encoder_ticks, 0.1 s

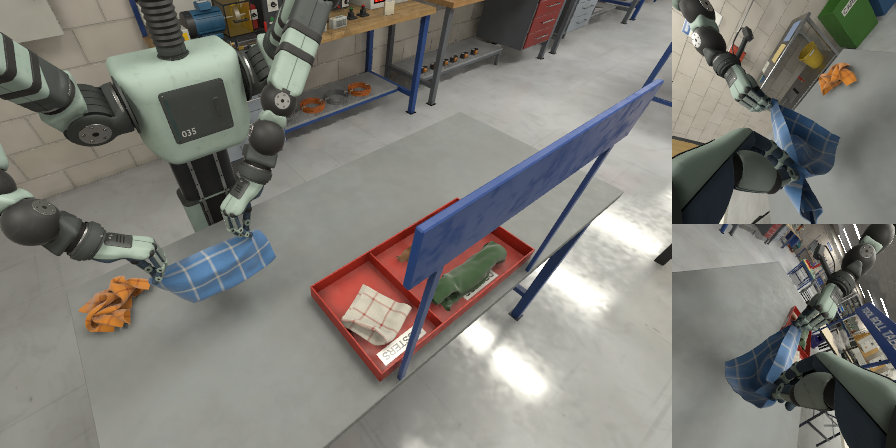R joints 155 21 -21 125 -33 -26 -95, 402 -231 239, 12 -1 -99, 19 98 1, 0, tips 14 43 104, 18 54 105, 4 45 105, -10 44 102. L joints 140 11 40 124 2 0 -62, 395 -37 239, 12 -1 -99, -20 98 -3, 0, tips 13 -36 104, 16 -49 105, 4 -46 106, -10 -41 103. Torso joints 834. Base. Camera 922 -155 770, -58 39 -72, 57 82 -1
3812,2286,1812,3467,1674,1755,969,0,14,43,104,18,54,105,4,45,105,-10,44,102,3636,2169,2501,3454,2076,2052,1344,0,13,-36,104,16,-49,105,4,-46,106,-10,-41,103,834,0,0,2048

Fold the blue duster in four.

3850,2281,1810,3467,1674,1736,1001,0,16,68,90,17,40,100,4,37,101,-10,45,102,3666,2181,2509,3452,2083,2028,1365,0,16,-64,90,16,-34,99,4,-35,101,-11,-42,102,834,0,0,2048
